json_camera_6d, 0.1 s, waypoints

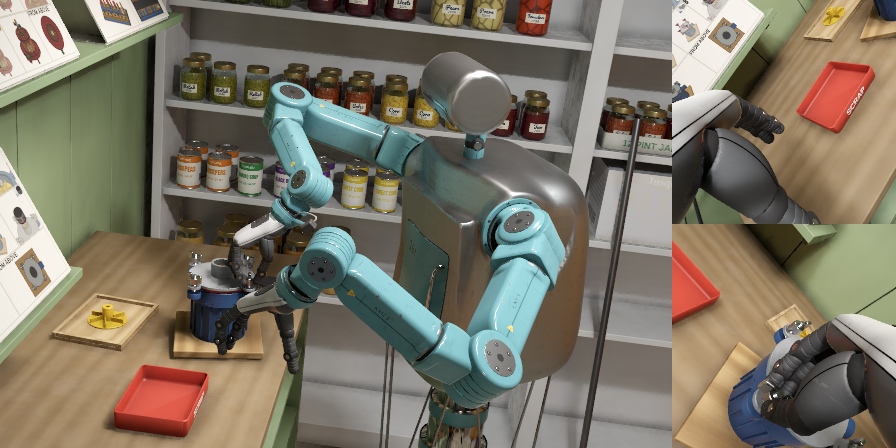R -171 108 1785, -9 93 35, -100 -7 -7, 9, tips 15 35 124, 24 59 125, 6 58 125. L -116 199 1368, -10 93 35, 89 24 -39, 96, tips 15 12 123, 21 -106 124, 4 -106 125. Base. Camera 1760, 9 -93 -35
{"right": {"position": [-0.171, 0.108, 1.785], "rotation": [0.038, 0.354, -0.934, -0.995, -0.072, -0.068], "gripper": 0.009, "thumb": [0.015, 0.035, 0.124], "index": [0.024, 0.059, 0.125], "middle": [0.006, 0.058, 0.125]}, "left": {"position": [-0.116, 0.199, 1.368], "rotation": [0.447, -0.272, 0.852, 0.890, 0.237, -0.390], "gripper": 0.096, "thumb": [0.015, 0.012, 0.123], "index": [0.021, -0.106, 0.124], "middle": [0.004, -0.106, 0.125]}, "base": [0.000, 0.000, 0.000]}

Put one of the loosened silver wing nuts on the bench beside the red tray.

{"right": {"position": [-0.171, 0.105, 1.783], "rotation": [0.227, 0.358, -0.906, -0.969, -0.006, -0.246], "gripper": 0.000, "thumb": [0.018, 0.050, 0.120], "index": [0.022, 0.052, 0.123], "middle": [0.006, 0.052, 0.122]}, "left": {"position": [-0.116, 0.200, 1.367], "rotation": [0.448, -0.274, 0.851, 0.889, 0.235, -0.392], "gripper": 0.096, "thumb": [0.015, 0.012, 0.123], "index": [0.021, -0.106, 0.124], "middle": [0.004, -0.106, 0.125]}, "base": [0.000, 0.001, 0.000]}
